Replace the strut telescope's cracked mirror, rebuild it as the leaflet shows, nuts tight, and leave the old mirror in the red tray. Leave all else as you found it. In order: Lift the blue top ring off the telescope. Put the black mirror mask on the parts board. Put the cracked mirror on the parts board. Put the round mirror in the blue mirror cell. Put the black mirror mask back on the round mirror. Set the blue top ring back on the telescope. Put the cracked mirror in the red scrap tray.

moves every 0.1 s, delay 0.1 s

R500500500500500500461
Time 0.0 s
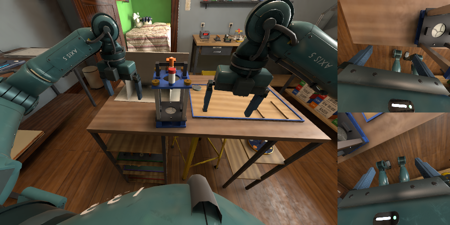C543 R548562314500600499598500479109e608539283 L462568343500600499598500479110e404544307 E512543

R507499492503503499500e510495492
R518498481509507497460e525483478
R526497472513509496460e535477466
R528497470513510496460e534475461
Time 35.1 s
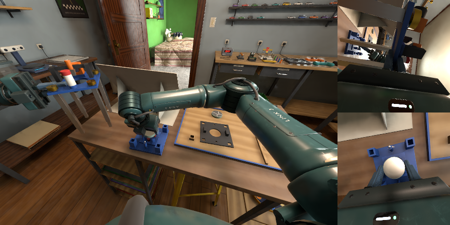C538 R484597336510591541597500477057e553544322 L416546342593499537499400499008e381566251 E487538

R500506500
R500505500
R500504499
R500503499500499500515
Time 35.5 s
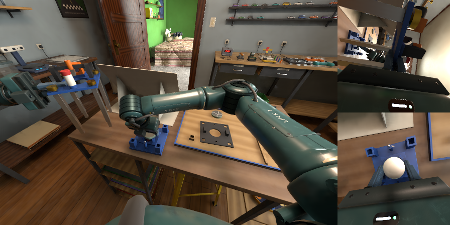C538 R484600336510591541597500477057e553545322 L416546342593499537499400499008e381566251 E487538

R500501499500499500510
hold
hold
hold
hold
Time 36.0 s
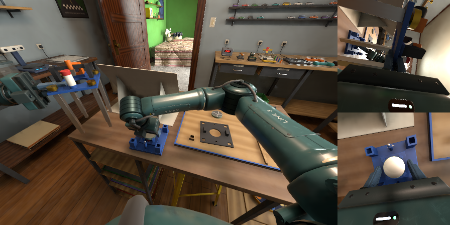C538 R484600336510591541597500478072e553545322 L416546342593499537499400499008e381566251 E487538

hold
hold
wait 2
R501483500
R504468500500500500490
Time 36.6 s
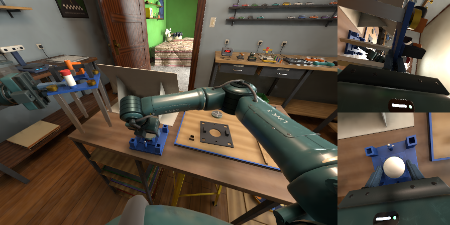C538 R484598336510591541597500478067e554544322 L416546342593499537499400499008e381566251 E487538

R519470502497500501500
R537483504494500502486
R549494507493500502500
R551499507494500501492
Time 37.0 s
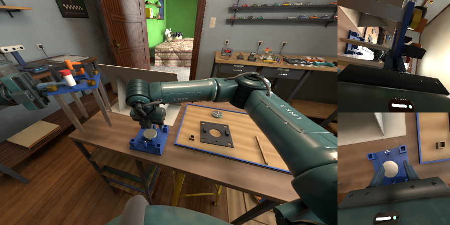C538 R495589337508593536597501478050e568540322 L416546342593499537499400499008e381566251 E487538

R550502506494500501500
R551502506494500501495
R551503507494500501500
R551504507494500501500
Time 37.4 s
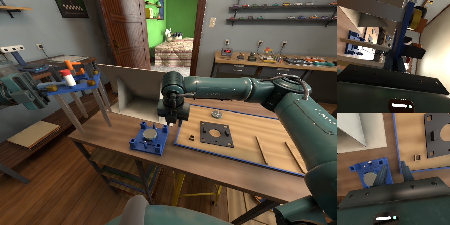C538 R519590341506596527598500478037e590542316 L416546342593499537499400499008e381566251 E487538

R550506507493500501500
R550507507494500501500
R551507507494500501500
R547506506495500501500
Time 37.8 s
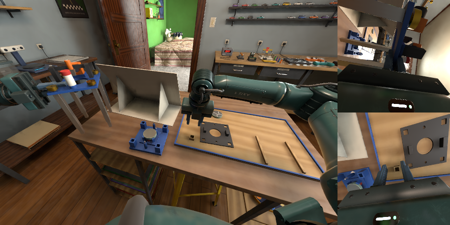C538 R540593344504598518598500478037e608544306 L416546342593499537499400499008e381566251 E487538

R530504504497500501500
hold
hold
hold
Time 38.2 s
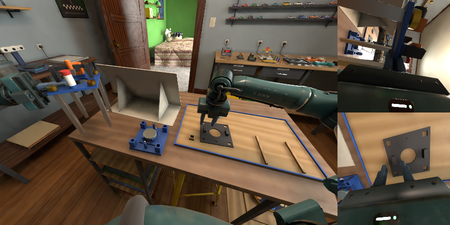C538 R548594345503599515598501478037e613544301 L416546342593499537499400499008e381566251 E487538

hold
hold
R501516502500500499500
R502531504
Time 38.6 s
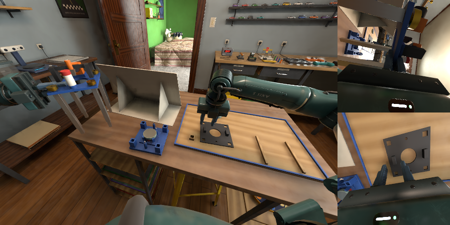C538 R548598345504599515598500478037e612545302 L416546342593499537499400499008e381566251 E487538

R502532504e498507501
R502522503
R501510501500500500500
hold
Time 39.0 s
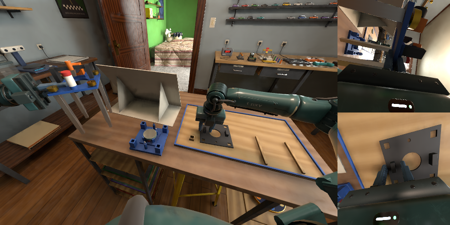C538 R549607346504599515598499478037e612548302 L416547342593499537499400499008e381566251 E487538

hold
R500499500500500500463
hold
hold
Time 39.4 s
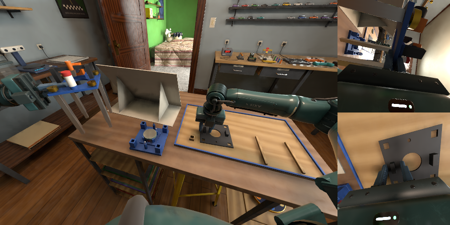C538 R549607347504599515598499478026e612548302 L416547342593499537499400499008e381566251 E487538

hold
hold
hold
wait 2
R500493499
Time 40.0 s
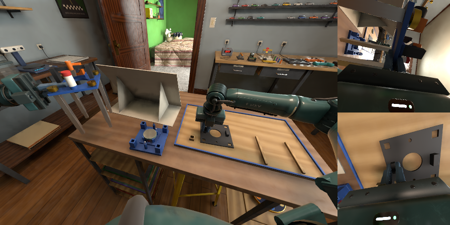C538 R549607347504599515598499478011e612548302 L416547342593499537499400499008e381566251 E487538

R500486499
R500483500
R500484500
R500490500
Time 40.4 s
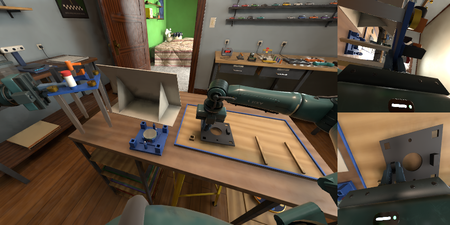C538 R549601347504599515598499478011e612546302 L416547342593499537499400499008e381566251 E487538

hold
hold
R481491491
R461483482
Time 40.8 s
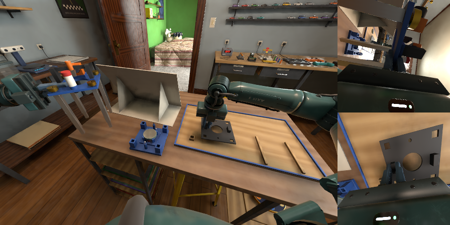C538 R546599345504599515598500478011e610546303 L416547342593499537499400499008e381566251 E487538

R452479478
R453481478500501500500
R452482480
R450484483e458490522 Le500501499
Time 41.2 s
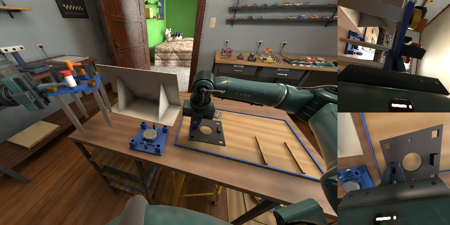C538 R528591337504599515597499477011e596543313 L416547342593499537499400499008e381566251 E487538

R448488487e452491521
R446490492e449492518 Le501502501
R445493497
R446496502501500500500
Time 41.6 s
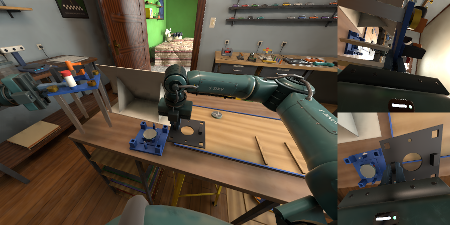C538 R503586333504599515597499477011e575540321 L416547342593499537499400499008e381566251 E487538

R445499506
R447502509501500501500
R453504510
R461507510
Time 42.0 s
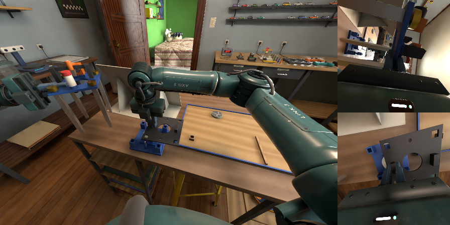C538 R481587336504599515597499477011e553539322 L416547342593499537499400499008e381566251 E487538

R472512508
R483515506
R493511504
R498504501
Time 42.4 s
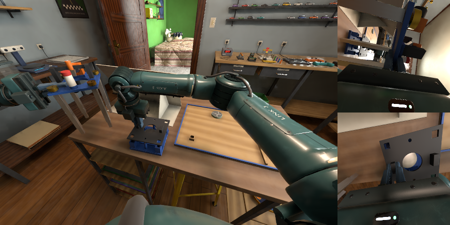C538 R472592338504599515597500477011e544541321 L416547342593499537499400499008e381566251 E487538

hold
hold
R501502500
R501505500501500499500
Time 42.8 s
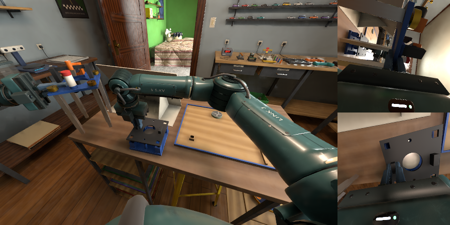C538 R472592339504599516597500477011e545541321 L416547342593499537499400499008e381566251 E487538

R501507500
R500506500
R500505500
R501505500
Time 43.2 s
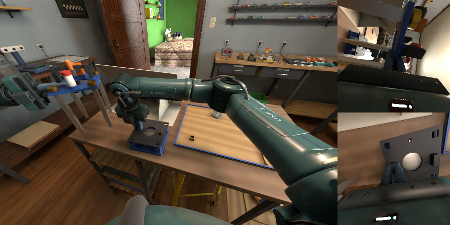C538 R472595339504599516597499477011e544543321 L416547342593499537499400499008e381566251 E487538

R501504500
R501503500500500500526
hold
hold
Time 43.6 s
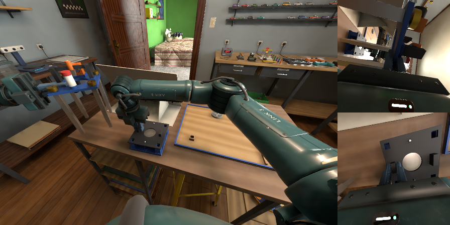C538 R472597339504599516597500477029e545543321 L416547342593499537499400499008e381566251 E487538

hold
hold
hold
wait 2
R500482499
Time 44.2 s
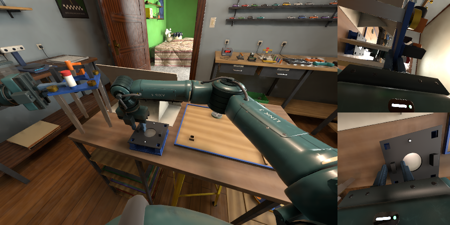C538 R472597339504599516597499477037e545543321 L416547342593499537499400499008e381566251 E487538

R502467498500499500500
R516465492502493501500
R533475485503488501500 L503497499
R543482481503486500500 L520490496501505499500
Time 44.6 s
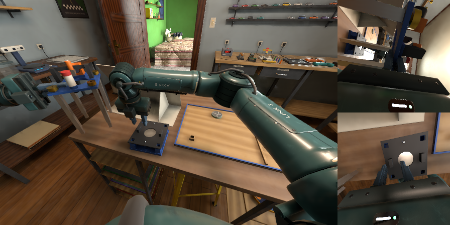C538 R481583335501598520599501488037e553537322 L417547342593499537499400499008e381566251 E487538

R547485478503486500500 L537483492501510499500
R548486477503486500500 L547480491502513499500
R549484478503486500500 L548481491502513500500
R548484478503485500500 L548483490502513499500
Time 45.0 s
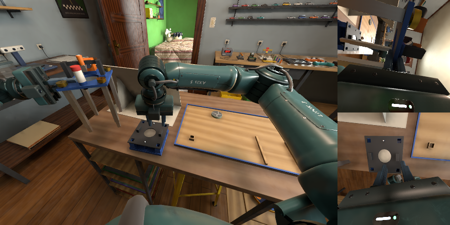C538 R501576326496597525600502509037e574535321 L436539338598499519500400499008e384566257 E487538

R547484477503485500500 L547487490501513499500
R548485476504486499500 L548492490501513499500
R545487478503487499500 L548495491501512499500
R528493486502491499500 L548499490501512499500
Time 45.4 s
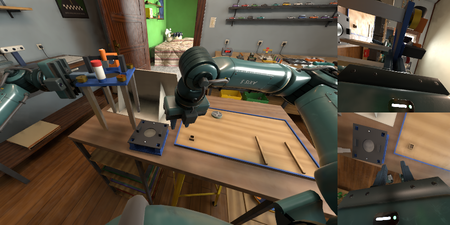C538 R518571318491596528596501527037e596534313 L454537335600499502499400499008e391566265 E487538

R511498494 L547504490501512499500e518503518
L542510491501512499500
L535513493501512498500
L523517495500509499500
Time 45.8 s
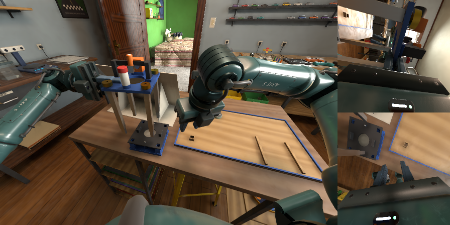C538 R521571316491595529595500530037e598534311 L474542331598499482499400498008e399568273 E487538

L510519497500505499500
L501512499500502498500
L500504499
hold
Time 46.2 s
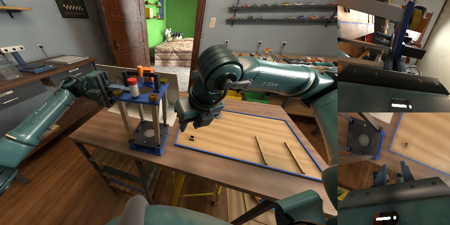C538 R521571316491595529595500530037e598534311 L475547330598499479499400499008e402571274 E487538

hold
hold
L499500500
L499501499
L499503499500501499500
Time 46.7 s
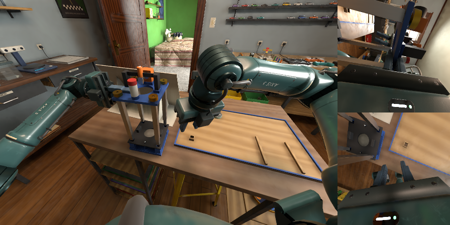C538 R521571316491595529595500530037e598534311 L475548330598499479499400499008e402571274 E487538

L499504500
L500505500
L500505500
hold
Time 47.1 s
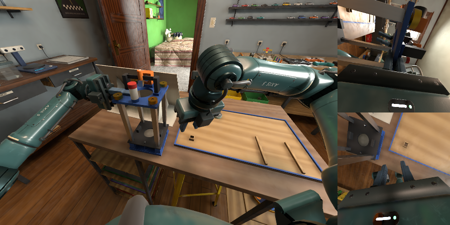C538 R521571316491595529595500530037e598534311 L475550330598499478499400500008e402572274 E487538

hold
hold
L501508500
L502517500501500500500
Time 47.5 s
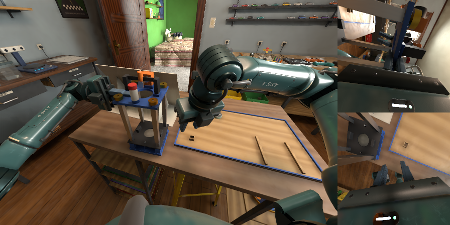C538 R521571316491595529595500530037e598534311 L475553331598499478499400500008e402573273 E487538

L502517500500500500500
L501510500
L500504500
hold
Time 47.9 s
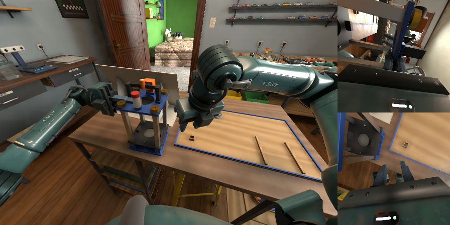C538 R521571316491595529595500530037e598534311 L475557331598500478500400500008e403575273 E487538

hold
R514506517498504500508 L500501500501500500522
R529512533497508500517 L500500500501500500534
R536515540497510500500 L500499500
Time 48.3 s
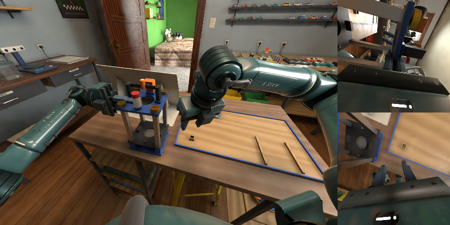C538 R529574325493596526597501523054e604537308 L475557331598500478500400500021e403575273 E487538

R535514540498510500510 L497499500500500500500
R535515541498511500500 L484500503
R536515540497511500509 L469500507
R535514540497510500500 L462500509
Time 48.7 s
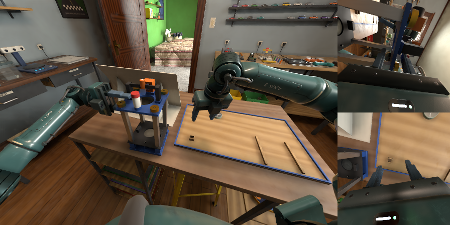C538 R544580342497597523600502507071e613541301 L466557332598500479500400500042e401574272 E487538

R535514540498510500503 L460498508
R534515539498510500500 L458491499
R535515539498510499500 L458483490e481486490
R534514539498510499500e498500503 L473487491
